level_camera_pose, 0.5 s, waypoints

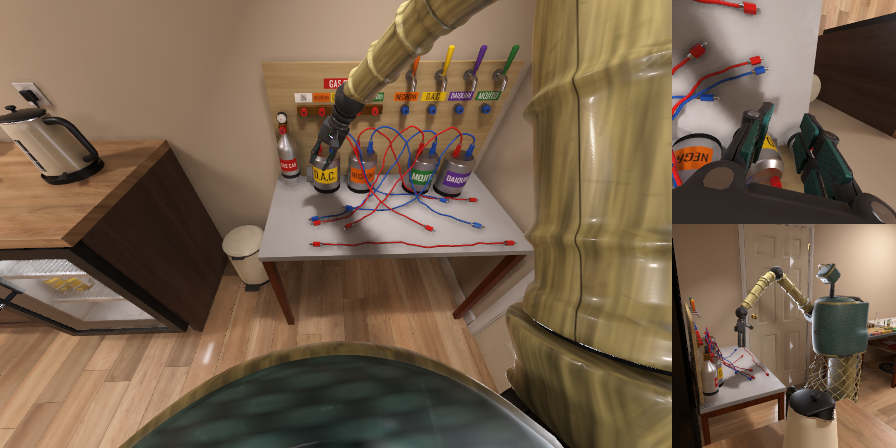R -55 419 716, -41 90 14, -87 -43 24, 37. Base. Camera 686, 0 72 69, 100 0 0
R486605429459590514413457524037 B500500500

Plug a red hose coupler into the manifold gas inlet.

R485620412443582500438457566043
